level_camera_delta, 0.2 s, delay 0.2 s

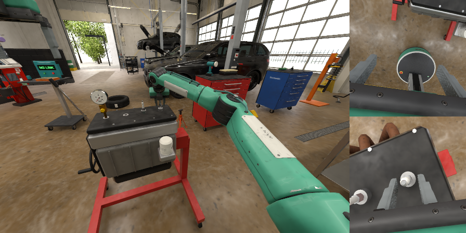R -94 284 707, -5 90 43, 99 0 12, 37. L -401 -1 364, 0 100 0, 95 0 32, 110. Camera 336, 0 47 88, 100 0 0

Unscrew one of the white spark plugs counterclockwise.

R495503503500577500463 L499500500500500500500
